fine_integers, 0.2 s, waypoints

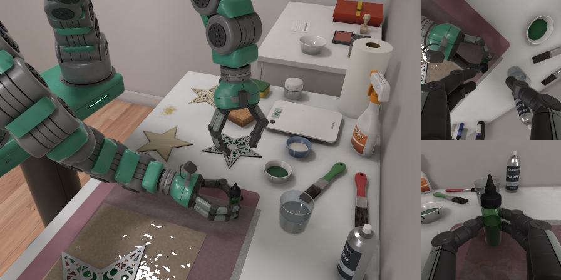R 729 -46 41, 96 24 -17, 24 -97 0, 19, tips 0 -16 145, 12 19 146, -12 20 146. L 716 -10 184, 15 -11 -98, 71 71 3, 45, tips 0 32 146, 12 -30 147, -12 -30 147. Camera 965 -598 678, -38 70 -61, 88 48 0
72945,-4574,4139,-22729,-2745,-19164,1875,0,-1642,14505,1152,1881,14637,-1151,2004,14644,71601,-1020,18366,11358,27338,-685,4540,0,3205,14553,1152,-3045,14655,-1151,-3046,14655

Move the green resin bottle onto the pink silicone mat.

72956,-4574,4125,-22746,-2738,-19137,412,0,-671,14101,1152,1205,14388,-1151,1182,14399,72860,-2993,16154,15680,26283,-95,4586,0,3213,14507,1152,-3088,14676,-1151,-3088,14676
